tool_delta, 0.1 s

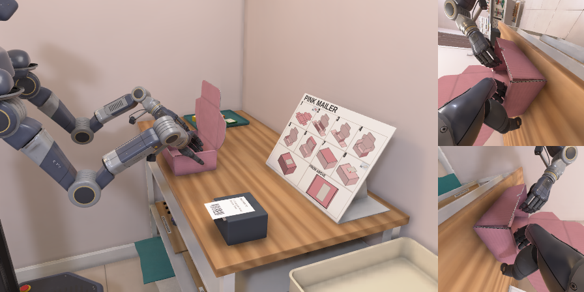R -76 511 1138, 62 74 24, -33 -3 94, 47, tips 15 16 124, 21 78 126, 4 78 126, -13 78 122, -28 81 109. L -162 513 1358, 62 75 24, -38 3 92, 47, tips 15 -16 125, 21 -77 126, 4 -78 125, -13 -78 122, -27 -80 109. Base. Camera 1419, 0 38 93, 100 0 0

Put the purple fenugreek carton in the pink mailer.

R488496472501502514499t500500500i500500500m500500500r500500500l500500500 L491506470500506487501t500500500i500501500m500500501r500500500l500500500
